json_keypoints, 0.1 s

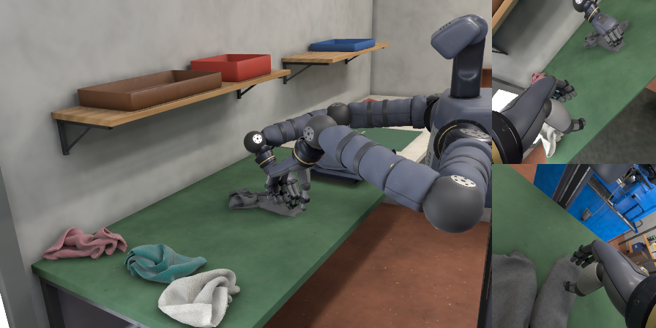R 544 -65 33, -1 0 -100, -93 38 2, 42, tips 15 18 124, 21 75 125, 4 75 125, -13 76 122, -28 78 109. L 459 289 193, 0 0 -100, -82 58 0, 52, tips 15 -13 124, 21 -80 125, 4 -80 125, -13 -81 122, -27 -83 109. Base. Camera 271 1321 647, 27 -91 -32, -96 -26 -5
{"right": {"points": [545.5, -65.9, 153.0, 572.3, -77.1, 32.6, 515.1, -53.7, 33.5], "thumb": [15.1, 18.3, 124.2], "index": [21.0, 75.1, 125.4], "middle": [3.9, 75.3, 125.2], "ring": [-12.7, 76.1, 122.1], "little": [-28.0, 78.5, 109.4]}, "left": {"points": [459.3, 289.1, 312.6, 430.3, 309.6, 192.5, 488.7, 268.2, 192.7], "thumb": [14.7, -13.3, 124.0], "index": [21.4, -79.9, 125.0], "middle": [3.8, -80.0, 125.0], "ring": [-12.6, -81.0, 121.6], "little": [-27.1, -83.1, 109.2]}, "base": [0.0, 0.0, 0.000]}

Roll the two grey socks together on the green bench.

{"right": {"points": [545.4, -66.1, 142.1, 572.4, -77.4, 21.6, 514.7, -53.8, 22.6], "thumb": [15.2, 18.3, 124.1], "index": [21.1, 75.3, 125.2], "middle": [3.8, 75.3, 125.3], "ring": [-12.8, 75.9, 122.0], "little": [-27.9, 79.1, 109.4]}, "left": {"points": [459.3, 289.0, 312.6, 430.1, 309.5, 192.5, 488.8, 268.0, 192.7], "thumb": [14.8, -13.5, 124.0], "index": [21.3, -79.6, 125.0], "middle": [3.9, -79.2, 125.0], "ring": [-12.6, -81.1, 121.6], "little": [-27.0, -83.1, 109.2]}}
